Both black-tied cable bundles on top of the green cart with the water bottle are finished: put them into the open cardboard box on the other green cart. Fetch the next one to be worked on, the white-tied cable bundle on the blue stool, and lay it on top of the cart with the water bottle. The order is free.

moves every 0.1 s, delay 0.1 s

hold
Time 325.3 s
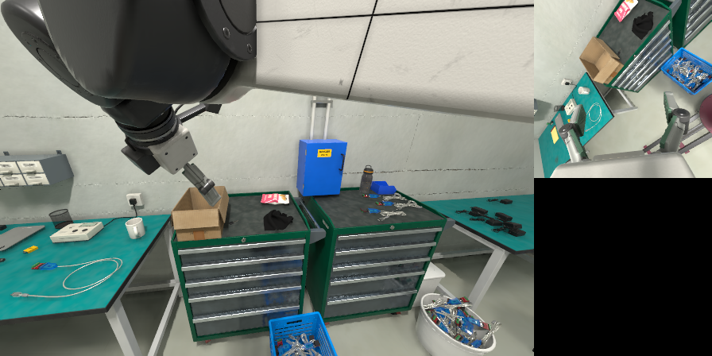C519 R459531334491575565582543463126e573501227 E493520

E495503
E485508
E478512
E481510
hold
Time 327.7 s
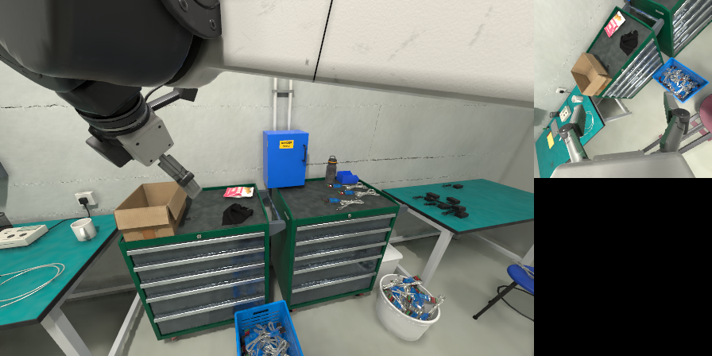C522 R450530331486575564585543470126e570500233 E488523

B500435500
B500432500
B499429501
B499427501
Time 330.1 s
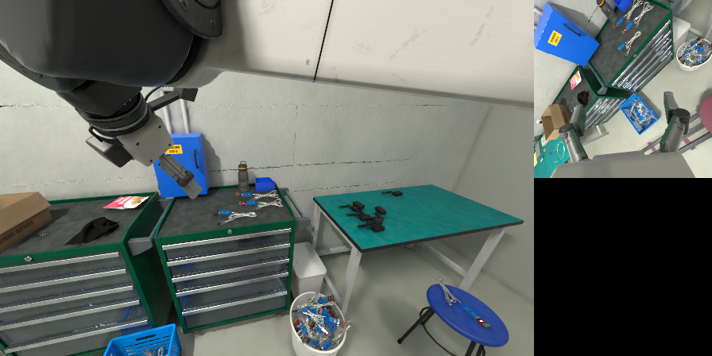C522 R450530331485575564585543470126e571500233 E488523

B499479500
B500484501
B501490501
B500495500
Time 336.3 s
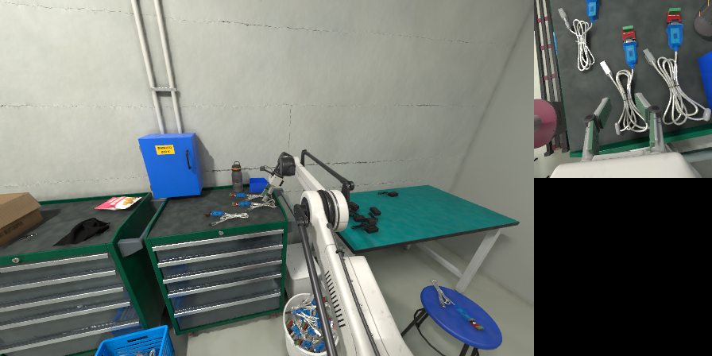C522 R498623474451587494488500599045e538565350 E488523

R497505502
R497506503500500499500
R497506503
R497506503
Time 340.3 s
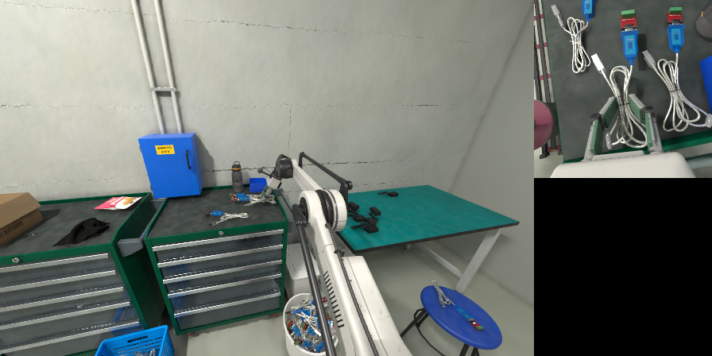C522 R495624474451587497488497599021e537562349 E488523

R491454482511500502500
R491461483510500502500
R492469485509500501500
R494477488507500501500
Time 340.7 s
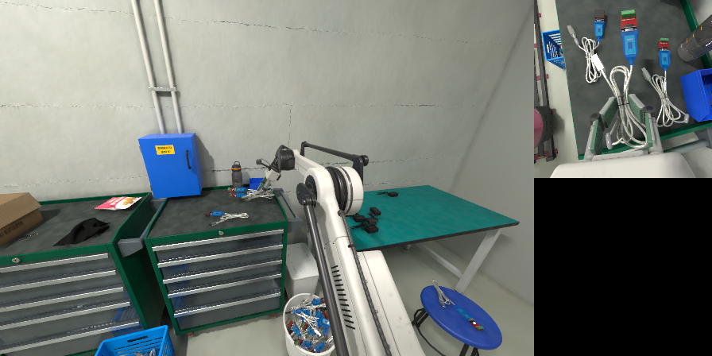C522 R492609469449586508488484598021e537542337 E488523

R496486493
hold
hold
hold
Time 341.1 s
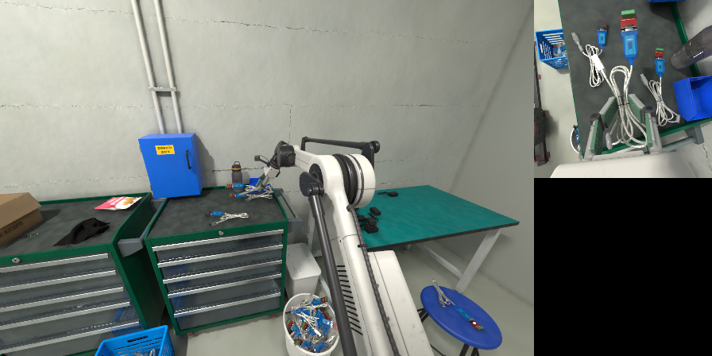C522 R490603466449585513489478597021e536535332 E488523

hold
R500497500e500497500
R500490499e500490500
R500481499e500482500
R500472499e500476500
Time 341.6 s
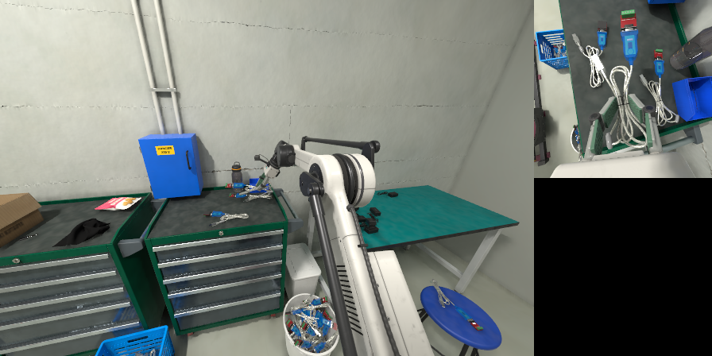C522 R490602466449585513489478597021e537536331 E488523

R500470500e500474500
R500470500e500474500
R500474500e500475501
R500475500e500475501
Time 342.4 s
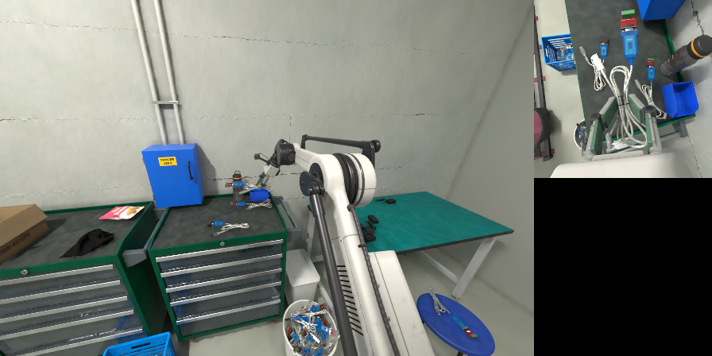C522 R490601466449585513489478597021e537536331 E488523

R500486500e500481501
Re500489501
hold
hold
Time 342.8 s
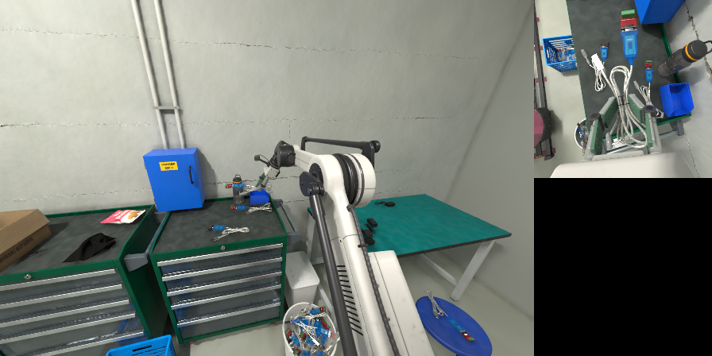C522 R490603466449585513489478597021e536535331 E488523

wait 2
B500503500
B500507500
B500512500
B500516500
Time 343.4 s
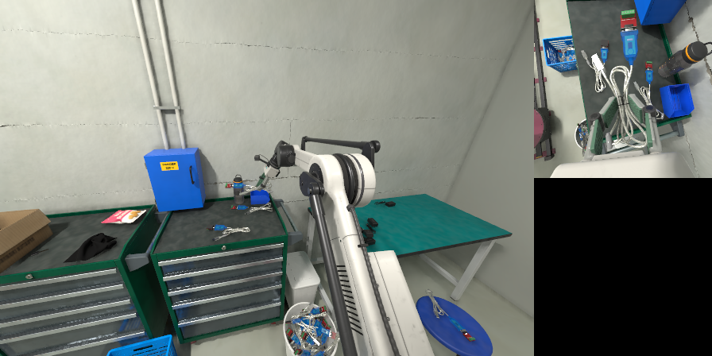C522 R490602466448585513489478597021e537535332 E488523

B501520500
B501524500
B500528500
B500532500
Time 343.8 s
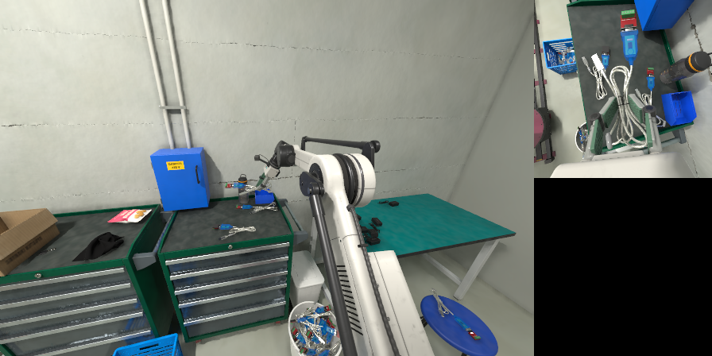C522 R490603466449585513489478597021e538535331 E488523

B500536500
B500540500
B501543500
B501547499
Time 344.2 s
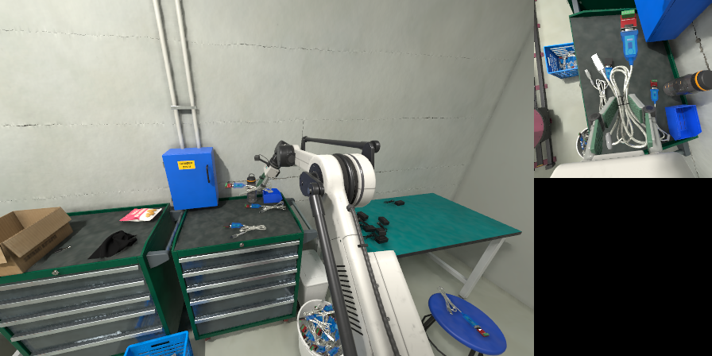C522 R490602466448585513489478597021e539535332 E488523

B500550499
B500554500
B500557500
B500559500
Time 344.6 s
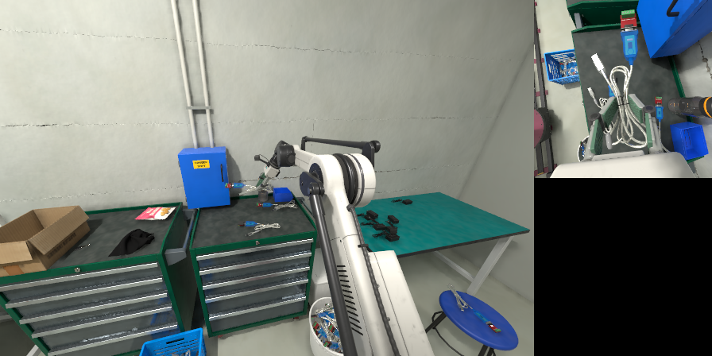C522 R490602466449585513489478597021e539535332 E488523

B501562500
B501565500
B500567500
B500569500
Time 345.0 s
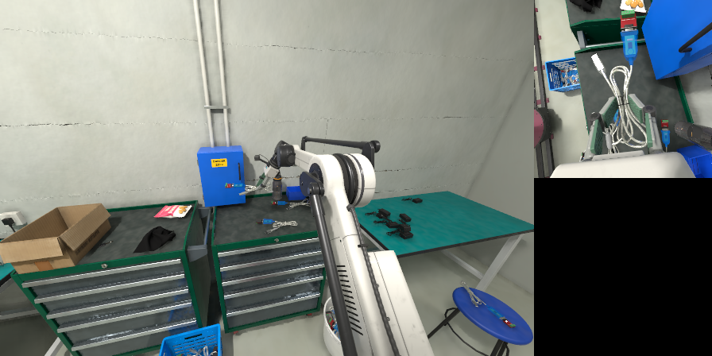C522 R490603466449585513489478597021e540535332 E488523

B501571499
B501573499
B500574500
B500576500
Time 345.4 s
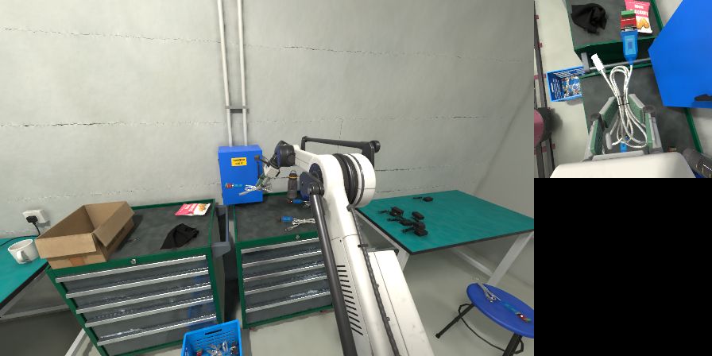C522 R490602466449585513489478597021e540535332 E488523

B501577500
B501578500
B500578500
B500578499
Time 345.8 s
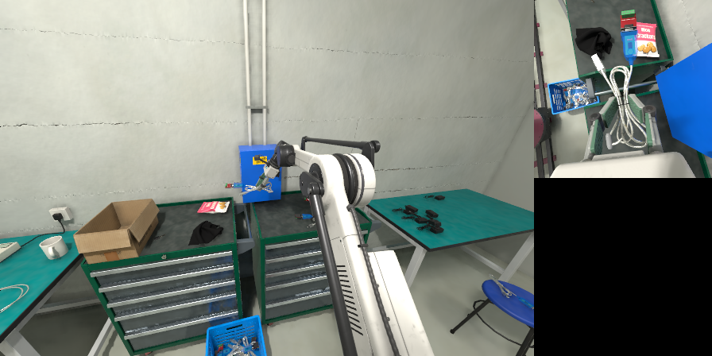C522 R490602466449585513489478597021e540535332 E488523

B500578499
B500579500
B501579500
B501578500
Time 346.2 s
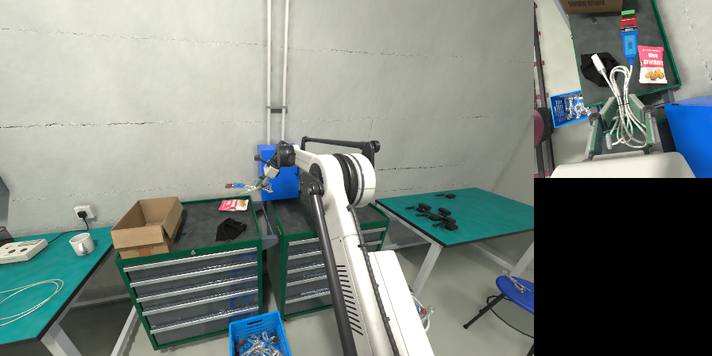C522 R490602466449585513489478597021e541535332 E488523

B500576500
B500575500
B500574499
B500573499
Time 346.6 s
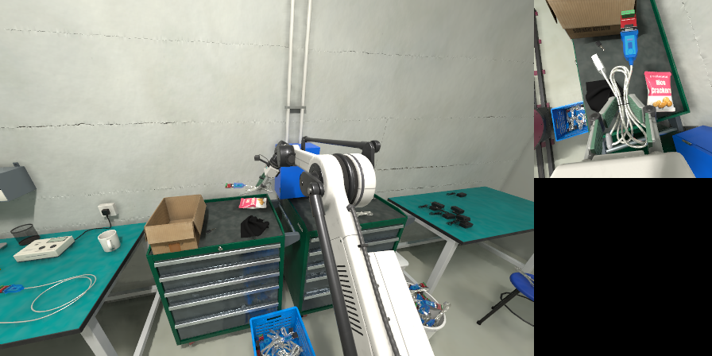C522 R490602466449585513489478597021e540535332 E488523

B500572500
B500570500
B501567500
B501565500
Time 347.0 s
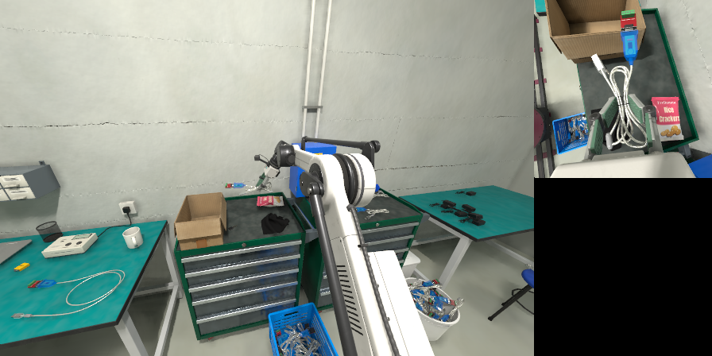C522 R490602466449585513489478597021e540535332 E488523

B500562500
B500560500
B500557500
B500554499
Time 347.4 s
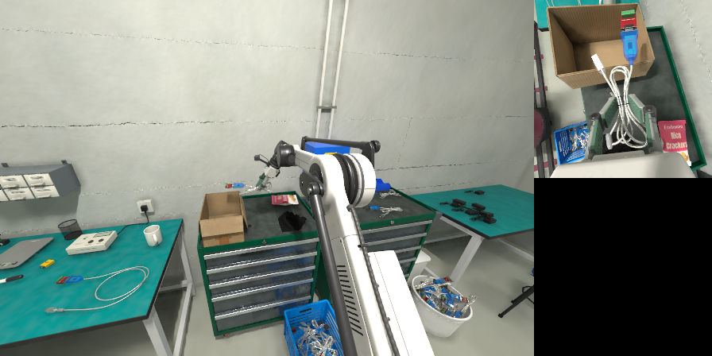C522 R490602466449585513489478597021e539535332 E488523

B500550499
B500547500
B500544500
B500540500
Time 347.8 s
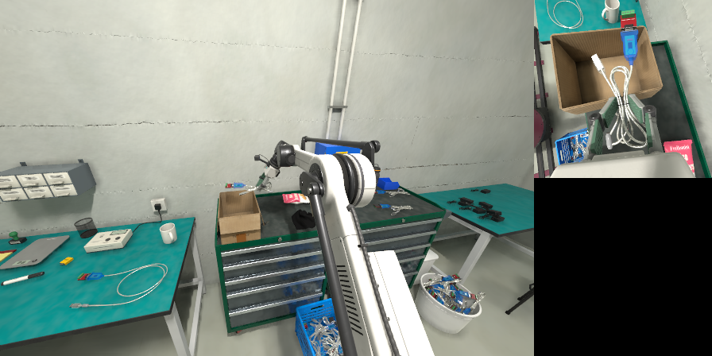C522 R490602466449585513489478597021e539535332 E488523

B500536500
B500532500
B500528500
B500524500
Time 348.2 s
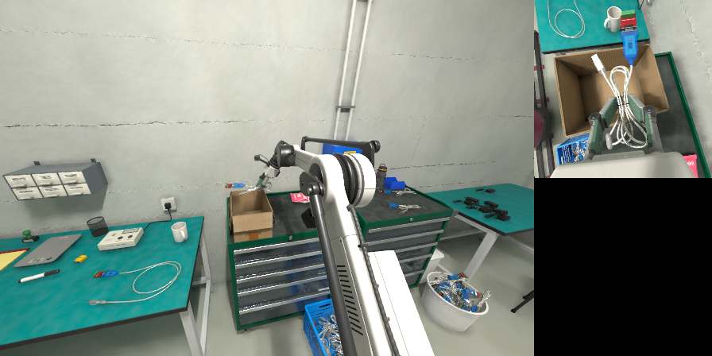C522 R490602466449585513489478597021e538535332 E488523

B500520500
B500516500
B500512500
B500508500
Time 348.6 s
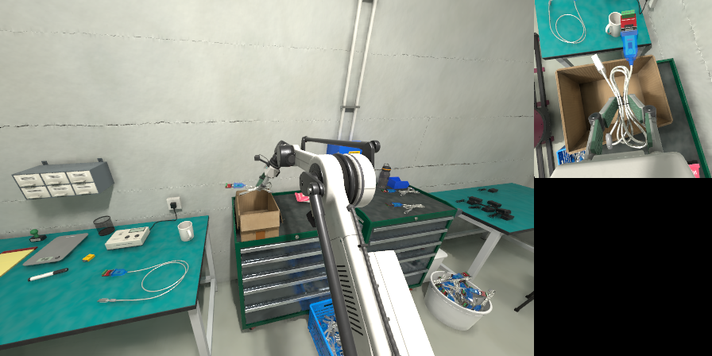C522 R490602466449585513489478597021e537535331 E488523

hold
hold
hold
R502500497499504500500
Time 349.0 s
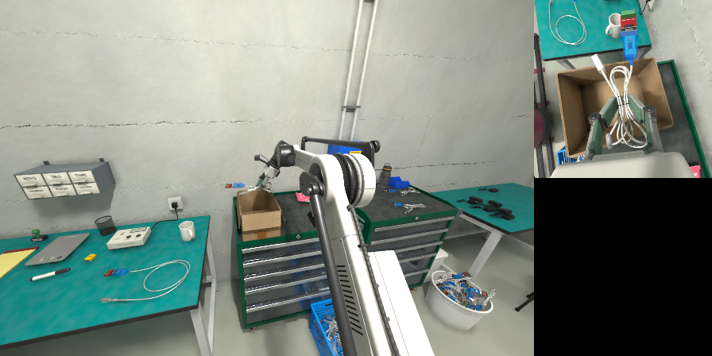C522 R490602466449585513489478597021e536535331 E488523

R504500494498508500500
R506499491497513500500
R508498488496517499500
R508498487495520499500
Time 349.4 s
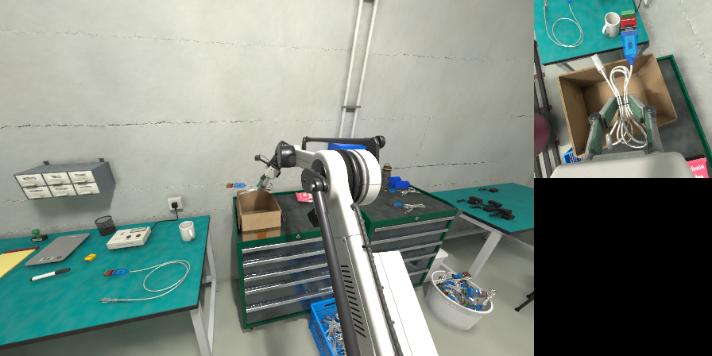C522 R492602464450585516498480598021e537532329 E488523

R508497486495522498500
R508498486494523498500
R507498487494524498500
R505499488493524498500
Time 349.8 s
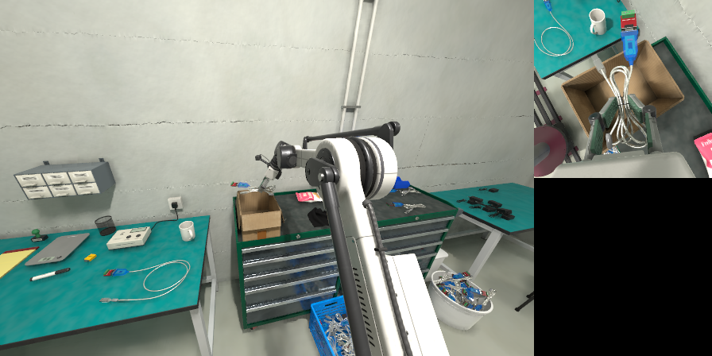C522 R494602460457587522522486597021e537525322 E488523

R504501489492524497500
R501505491492524496500
R499509493491524496500
R497519494491523495500
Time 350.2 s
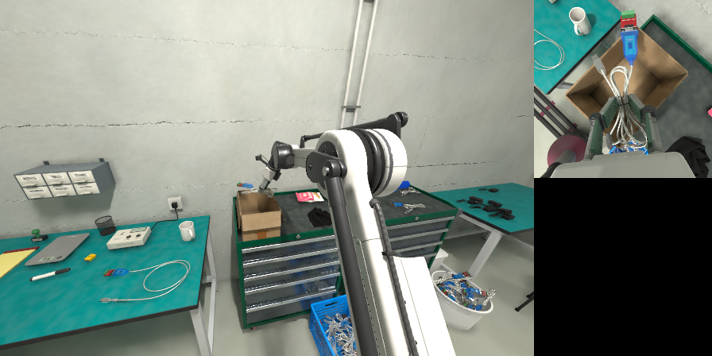C522 R495603456466591525548493588021e536521317 E488523

R496530496490522495500
R495545498490518496500
R495556500492514496500
R496561501494509498500
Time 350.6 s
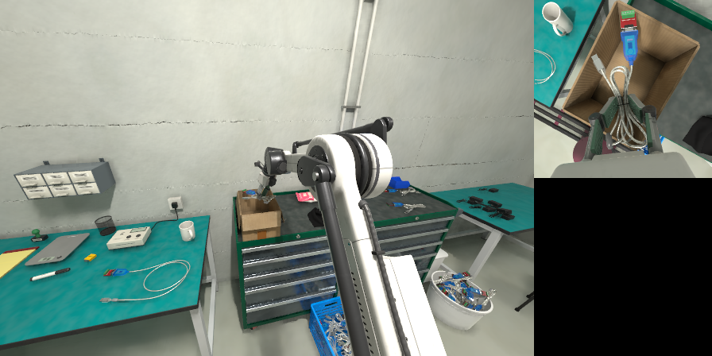C522 R494613455477595522567500574021e532523319 E488523

R497560501
R498554500
R500548500
R500540500
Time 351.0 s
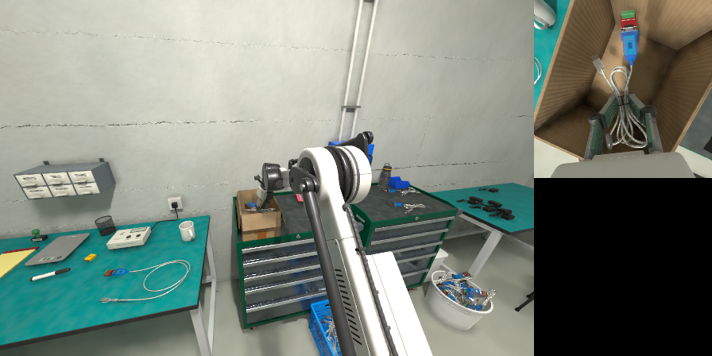C522 R493632455479596519571502570021e530530326 E488523

R500534500
R500527500
R500521499501500500500
R500512499
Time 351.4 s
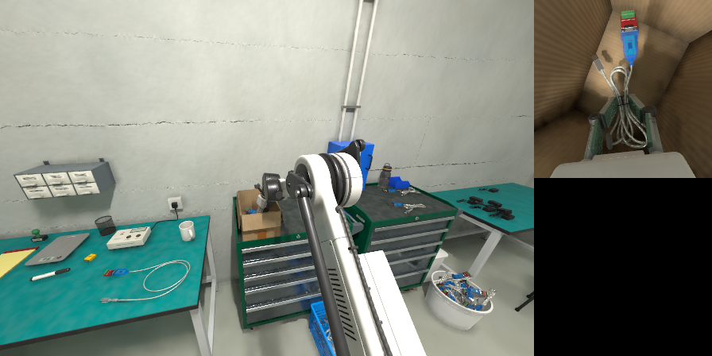C522 R493644455479596519571502570021e529534330 E488523

hold
R500502500
hold
hold
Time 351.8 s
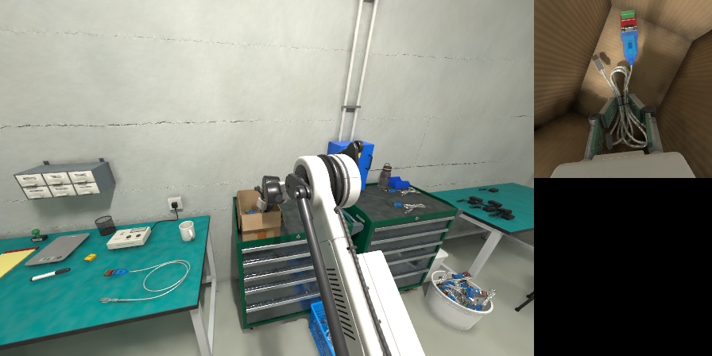C522 R493646455479596520571501570021e529535330 E488523

hold
R500500500500500500525
hold
hold
hold
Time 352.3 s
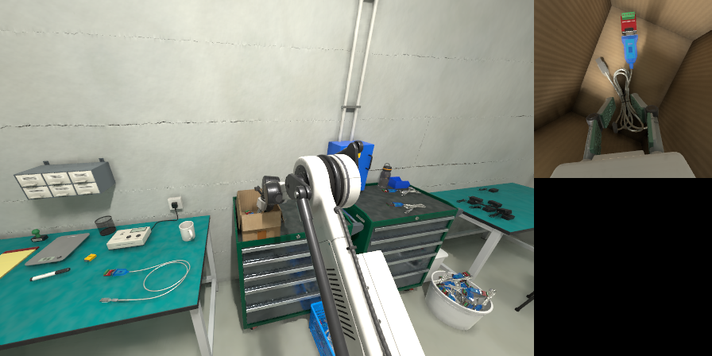C522 R493646455479596520571501570037e529535330 E488523

hold
hold
R500494501
R498485502500499501500
R495474506501497502500
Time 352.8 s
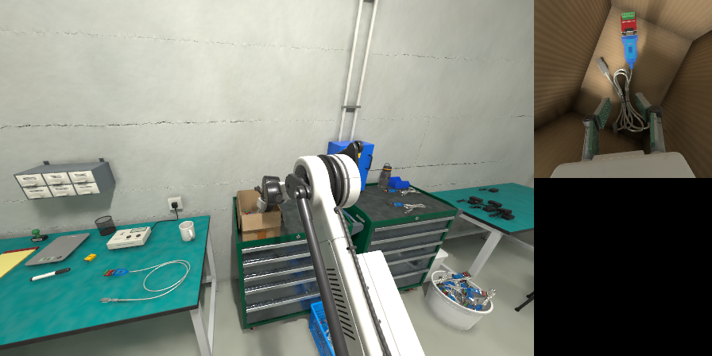C522 R493646455479596520571501570046e529535330 E488523

R490464511503495503500
R484457518505493504500
R477452523506490505500
R473452527507488506500
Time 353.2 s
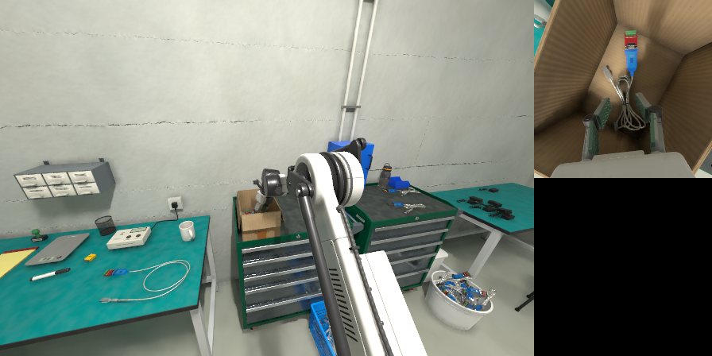C522 R490636458476595521568501573046e529533329 E488523

R471454529508488507500
R473458528508488507500
R475464526508489506500
R479470523507491506500
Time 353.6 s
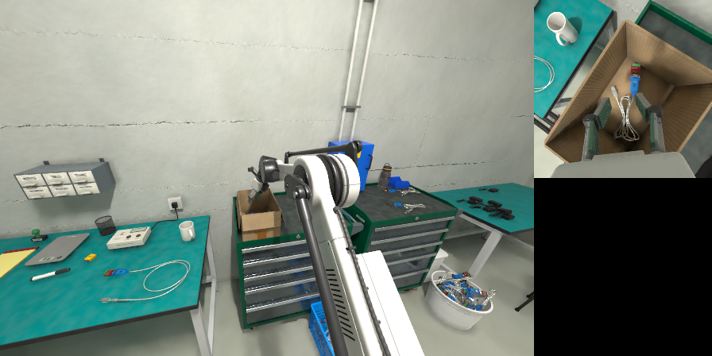C522 R481620467467591524557499582046e528535331 E488523

R482476519506492505500
R488482513504495504500
R493490508
hold
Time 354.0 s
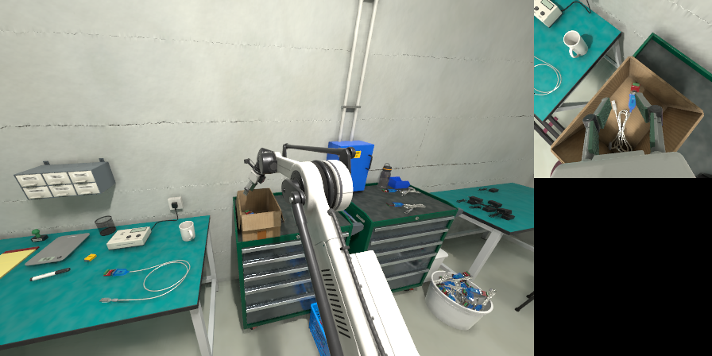C522 R475611474459587527549496587046e527539334 E488523

hold
hold
hold
hold
B500499500
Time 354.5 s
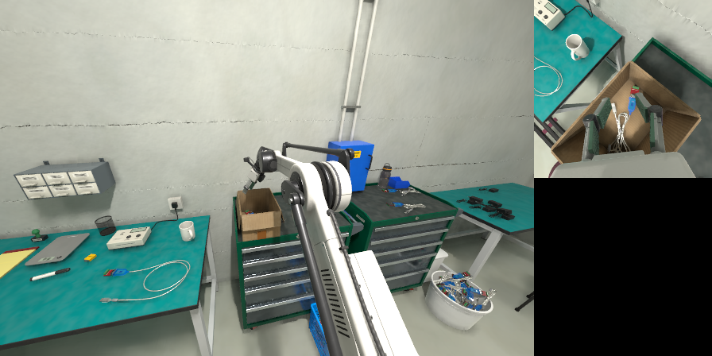C522 R474610475458587527549496587046e527540334 E488523

B500495500
B500490500
R501500500 B500486500
B500483500
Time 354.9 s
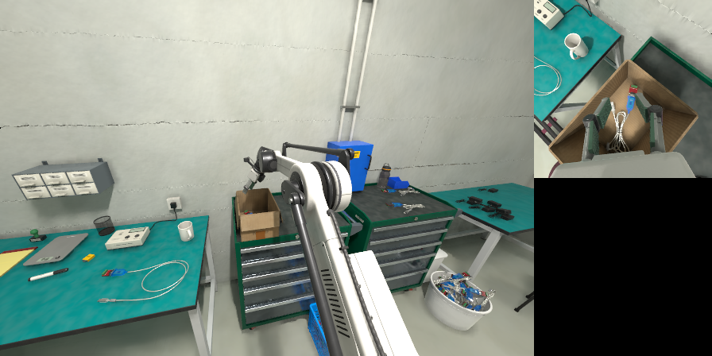C522 R475610475458587527549496587046e526540334 E488523

B500479500
B500475500
B500471500
B500467500
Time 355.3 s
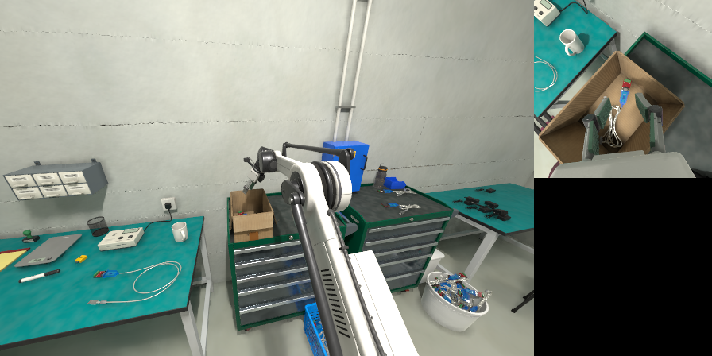C522 R475610475458587527549496587046e526540334 E488523

B500464500
B500460500
B500457499
B500453499
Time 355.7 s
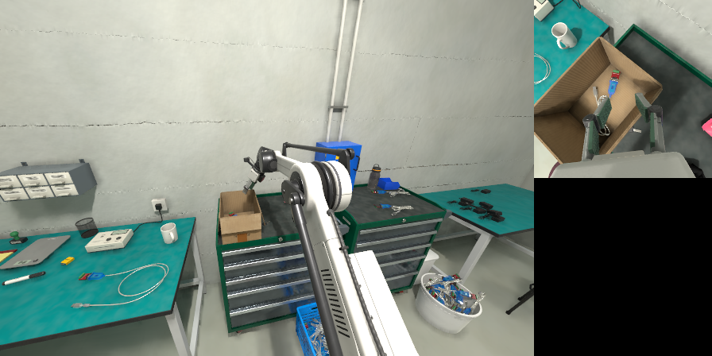C522 R475610475458587527549496587046e525540333 E488523

B500450500
B500448500
B500445500
B500442500
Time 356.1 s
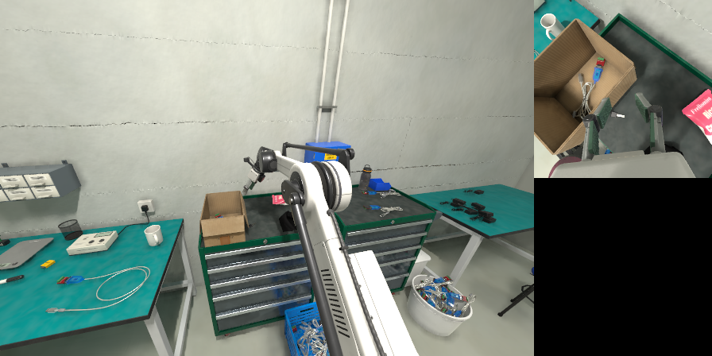C522 R475610475458587527549496587046e524540333 E488523

B500439500
B500436500
B500434500
B500432499
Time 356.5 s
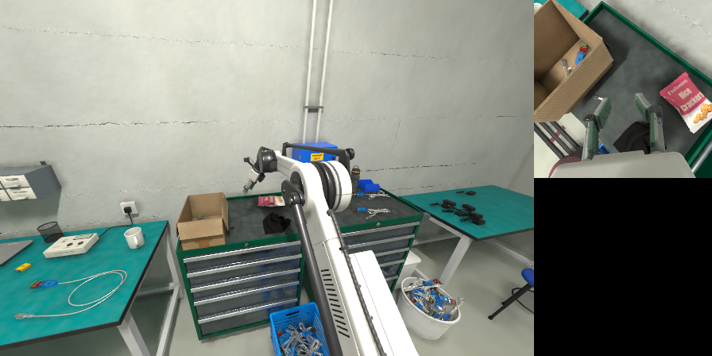C522 R475610475458587527549496587046e524540333 E488523

B500430499
B500429500
B500427500
B500426500
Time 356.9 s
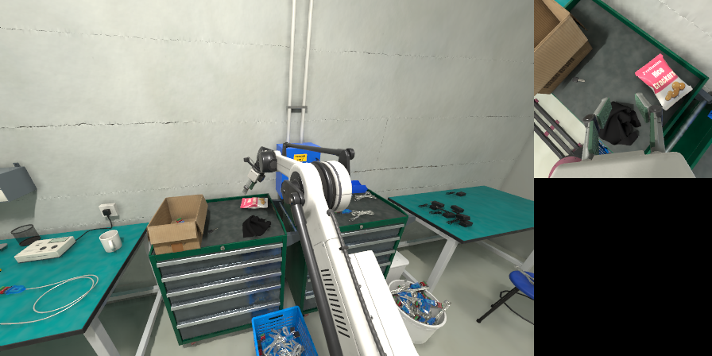C522 R475610475458587527549496587046e523540333 E488523

B500424500
B500423499
B501422499
B501422500
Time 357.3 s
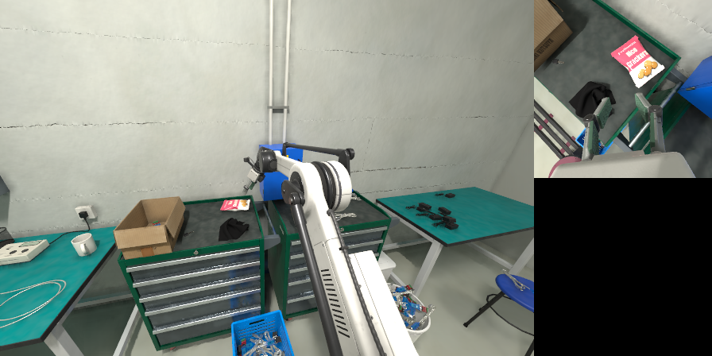C522 R475610475458587527549496587046e523540333 E488523

B500421500
B500421500
B500421500
B500422500
